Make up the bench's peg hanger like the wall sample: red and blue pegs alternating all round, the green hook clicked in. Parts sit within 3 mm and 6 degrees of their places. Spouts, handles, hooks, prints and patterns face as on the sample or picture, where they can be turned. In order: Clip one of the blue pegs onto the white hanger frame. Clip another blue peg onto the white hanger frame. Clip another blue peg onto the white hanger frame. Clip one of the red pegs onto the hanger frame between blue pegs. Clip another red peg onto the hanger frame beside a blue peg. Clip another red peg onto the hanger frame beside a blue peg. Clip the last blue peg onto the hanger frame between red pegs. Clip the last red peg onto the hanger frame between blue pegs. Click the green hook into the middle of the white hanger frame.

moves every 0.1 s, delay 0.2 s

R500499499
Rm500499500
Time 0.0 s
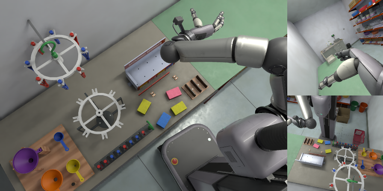C573 R551658371519515597598498481080t513490603i518589604m503590605r489590602e580620311

Ri498500500m500484499r500491501
R500500500i496500500m500463488r500464495
Ri496500500m501452468r502446473
Ri497500500m502463463r502455456
Rm502483472r502479460
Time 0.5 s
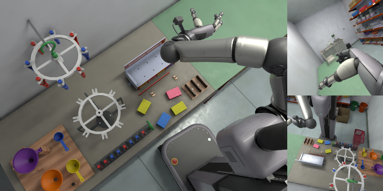C573 R551658371519515597598498481069t513490603i514589604m504554594r489555597e580620311

Rr501496477
Rm500498494
Rt500501500m500500496r500500497
R500504497499499500500t500509501i500492501
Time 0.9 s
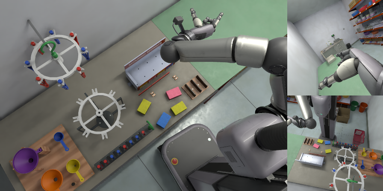C573 R551658371519515597598498481060t513489603i513589604m505536566r492533557e580620311

R499510495497497500500t500513501i500489501
R498523491493494499500t500515501i500487501
R498536488489491499500t500513500i500487500
R497547485486489499500t500513500i500487500
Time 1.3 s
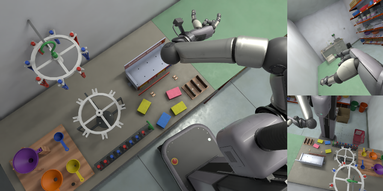C573 R551661369516517597599498484043t513501605i513578605m505537563r491534556e580620311

R497554484484487499500t500513500i500488500
R497557483483486498500t500508500i500491500
R497559483482486498500t500507499i500493499m500500499r500500499
R497559483482486498500t500499500i500497500r501500500
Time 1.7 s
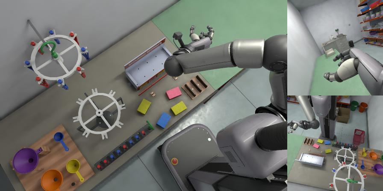C573 R549678365503533594600494499022t513516605i513563605m505537563r491534556e580621314

R496559483482486499500t500502500i500497500r501500500
R496559483482486499500t500504499i500495499r500501500
R496559483482486499500t502518496i502483496m500500498r499500498
R497559483482486498500t500504500i500497500m500500501r499500500
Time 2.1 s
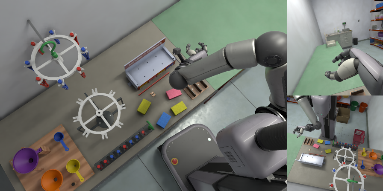C573 R548699359489552585598494516017t513518604i513559605m505537562r492534555e578626319

R496557484482486499500t501511497i501490497m500500499r500500499
R497553485484487499500t499492502i498509502m500500501r500500501
R497546487486489499500m500500501
R498536490489491499500
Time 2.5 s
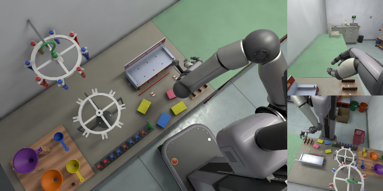C573 R546719353478568570594497533002t514528602i514549603m505537561r492534554e575632324

R498525493492494499500
R499515495495496500500
R500507497497498500500
hold
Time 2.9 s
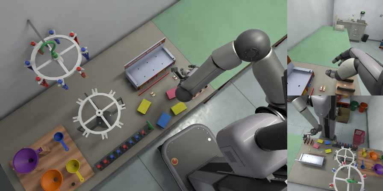C573 R545729350473575561591499541014t513520604i513558605m505537563r491534555e573637327

hold
hold
B500501500
B497507503
B492517509
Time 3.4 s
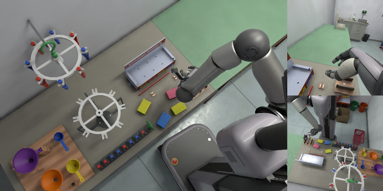C573 R545730350473576560591500542015t513520604i512558605m505537563r491534555e573637328

B487528516
B482539521
B478548525
B475555529
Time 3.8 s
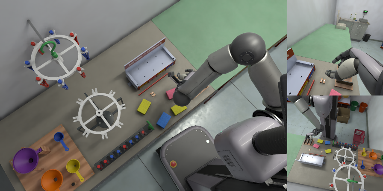C573 R538730342471576559590500544015t513520604i512558605m505537563r491534555e563637317

B473559532
B471561533
B471560532
B472558531
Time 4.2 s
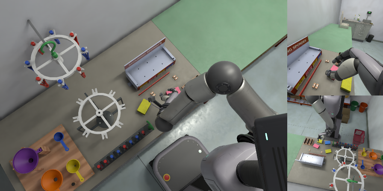C573 R516730315466576556586500552015t513520604i512558605m505537563r491534555e543637293

B475553529
B479547525
B483538520
B488527515
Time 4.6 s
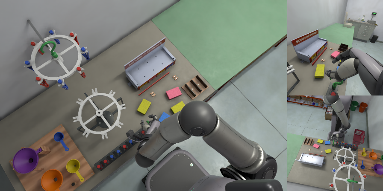C573 R496730286461575553581500559015t513520604i512558605m505537563r491534555e526637268

B493516509
hold
hold
hold
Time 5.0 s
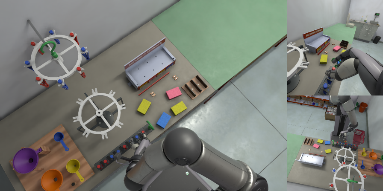C573 R489730273459575552578500562015t513520604i512558605m505537563r491534555e521637259

hold
hold
R500507499t500503500i500498500
R501516501t500505499i500497499e493515507
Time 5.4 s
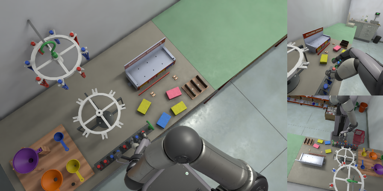C573 R489730274459576551578500562015t513520604i512558605m505537563r491534555e521637259

R502527502500501500500t501513497i502488497m500500498r500500498e490526513
R502532502t500504499i500497499m500500499r501500500e489535518
R502533502t501509498i502491498m500500498r500500499e490537518
R502530501t499494502i499506502m500500501r500500501e491532513
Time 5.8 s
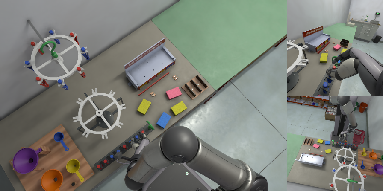C573 R489736274460576552579500562004t513527603i514551604m505537562r491534554e518644262

R501525500
R501519500r500500501
R500511499
R500505499
